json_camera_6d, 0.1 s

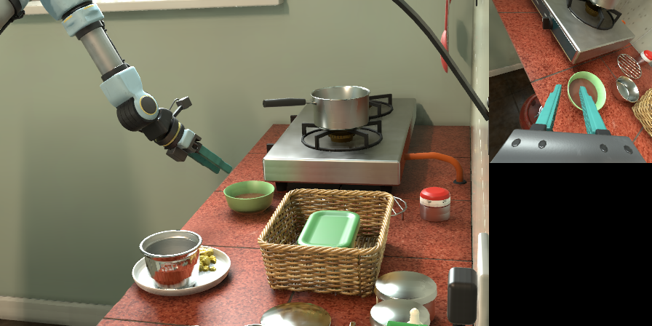R -55 12 1672, 71 50 50, 59 -2 -81, 36. Camera 627, -7 -95 -32
{"arm": {"position": [-0.055, 0.012, 1.672], "rotation": [0.394, -0.867, 0.305, 0.589, -0.017, -0.808], "gripper": 0.036}}

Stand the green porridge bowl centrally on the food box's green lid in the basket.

{"arm": {"position": [-0.045, 0.027, 1.680], "rotation": [0.395, -0.865, 0.311, 0.593, -0.019, -0.805], "gripper": 0.036}}
